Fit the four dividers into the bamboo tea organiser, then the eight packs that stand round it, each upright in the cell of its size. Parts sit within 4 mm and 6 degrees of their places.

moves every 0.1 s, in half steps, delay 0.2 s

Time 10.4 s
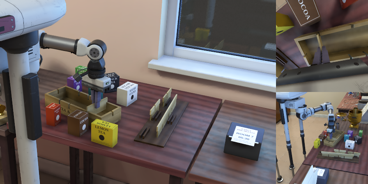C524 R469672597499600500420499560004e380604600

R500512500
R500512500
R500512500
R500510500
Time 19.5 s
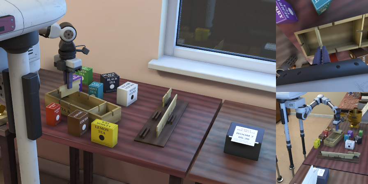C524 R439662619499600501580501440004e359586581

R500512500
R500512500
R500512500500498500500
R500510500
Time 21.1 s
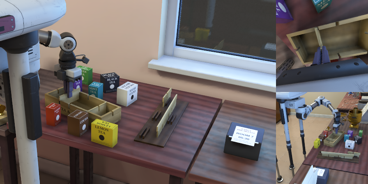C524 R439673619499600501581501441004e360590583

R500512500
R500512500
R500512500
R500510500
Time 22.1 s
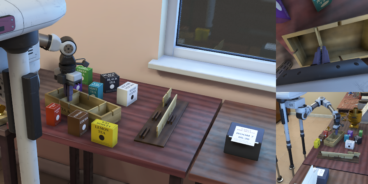C524 R439676619499600501581501441004e360592584

hold
R500500500500500500514
hold
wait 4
R500490500
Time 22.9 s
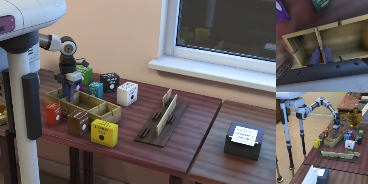C524 R439676619499600501581501441018e360592584

R500464500500500498500
R506438501500508498505
R525424506500528500500
R552430512500550500500
R582458518500568500500
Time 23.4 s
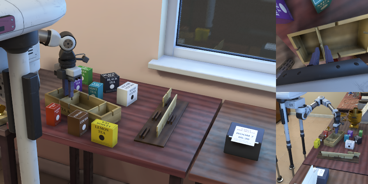C524 R439669619500600500580500439018e359589582

R598484521500576500500
R607498522500580500500
R607500524500580500500
R605500524502580500500
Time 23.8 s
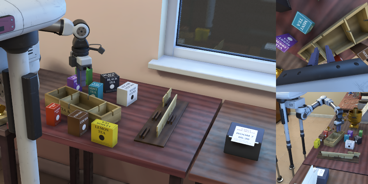C524 R455659623500600500545500411023e371588591

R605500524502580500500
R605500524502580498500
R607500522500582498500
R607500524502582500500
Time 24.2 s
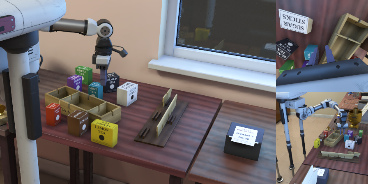C524 R477659628500600500488500401023e391593603

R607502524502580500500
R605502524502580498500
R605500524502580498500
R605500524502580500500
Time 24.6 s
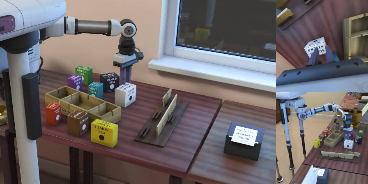C524 R497659633500600500440500420023e413598608

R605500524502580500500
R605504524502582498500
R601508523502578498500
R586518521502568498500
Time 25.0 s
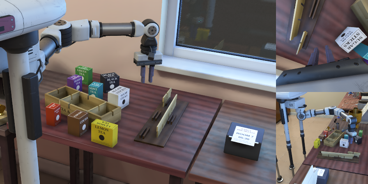C524 R522659638499600500404499474023e438602607

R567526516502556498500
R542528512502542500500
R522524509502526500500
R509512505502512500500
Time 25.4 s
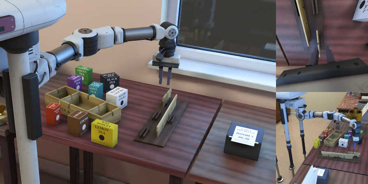C524 R541662642500600499403500524023e462607599

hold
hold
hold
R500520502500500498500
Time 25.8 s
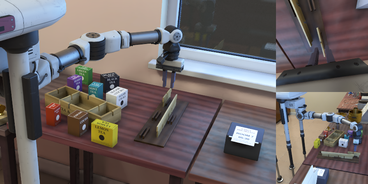C524 R544666643500600500407500536023e467609596

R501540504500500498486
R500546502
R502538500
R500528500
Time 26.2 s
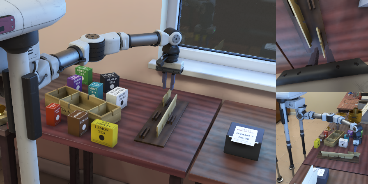C524 R544669644500600500407500536023e466611596

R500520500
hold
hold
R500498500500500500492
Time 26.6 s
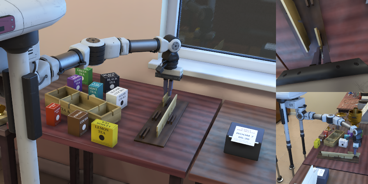C524 R544676644500600500407500536008e466614596

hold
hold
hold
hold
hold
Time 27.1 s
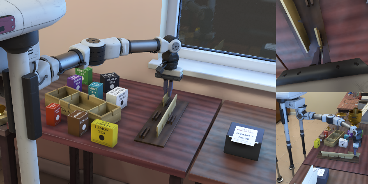C524 R544676644500600500407500536006e467614596

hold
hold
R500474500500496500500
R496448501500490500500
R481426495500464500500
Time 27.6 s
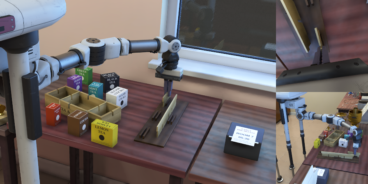C524 R544676644500600500406500535004e467614596

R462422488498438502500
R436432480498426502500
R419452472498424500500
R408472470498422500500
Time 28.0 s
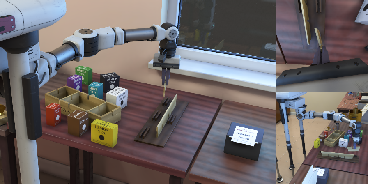C524 R540663643500600500401500511004e460607600

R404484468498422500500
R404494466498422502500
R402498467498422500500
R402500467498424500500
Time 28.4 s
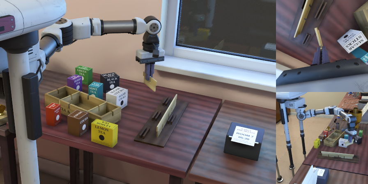C524 R519655635501600501413501450004e436600607

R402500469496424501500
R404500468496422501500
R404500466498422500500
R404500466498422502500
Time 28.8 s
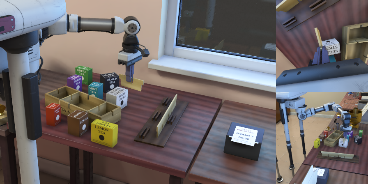C524 R499655628500600501453501412004e413596608

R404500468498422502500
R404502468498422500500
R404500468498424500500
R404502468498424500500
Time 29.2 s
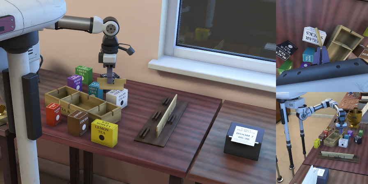C524 R478655621500600501509501400004e393590602

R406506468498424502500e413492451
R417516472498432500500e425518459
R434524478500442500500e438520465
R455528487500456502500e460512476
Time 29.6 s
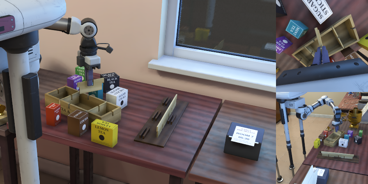C524 R461656615500600500555500416004e374586592

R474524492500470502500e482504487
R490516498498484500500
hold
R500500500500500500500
